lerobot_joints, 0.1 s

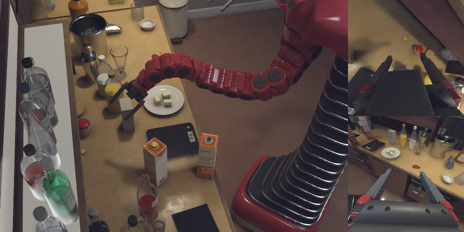R joints 78 18 -32 11 32 -37 104, 647 -194 278, 30 84 -46, 94 -33 1, 80. L joints 73 20 -29 14 -35 -29 49, 652 609 242, 46 42 -78, 89 -14 44, 80. Torso joints 820. Camera -145 1464 1522, 35 -55 -75, -84 -53 0
{"right_j1.pos": 77.7, "right_j2.pos": 17.6, "right_j3.pos": -32.5, "right_j4.pos": 11.4, "right_j5.pos": 32.5, "right_j6.pos": -37.4, "right_j7.pos": 104.4, "right_grip.pos": 100, "left_j1.pos": 73.2, "left_j2.pos": 19.8, "left_j3.pos": -29.2, "left_j4.pos": 14.3, "left_j5.pos": -34.6, "left_j6.pos": -28.9, "left_j7.pos": 48.8, "left_grip.pos": 100, "t1.pos": 820.5}

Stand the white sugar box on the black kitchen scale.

{"right_j1.pos": 77.6, "right_j2.pos": 17.6, "right_j3.pos": -32.5, "right_j4.pos": 11.4, "right_j5.pos": 32.4, "right_j6.pos": -37.4, "right_j7.pos": 104.4, "right_grip.pos": 100, "left_j1.pos": 70.8, "left_j2.pos": 18.9, "left_j3.pos": -30.1, "left_j4.pos": 13.9, "left_j5.pos": -39.6, "left_j6.pos": -27.7, "left_j7.pos": 40.4, "left_grip.pos": 100, "t1.pos": 820.6}
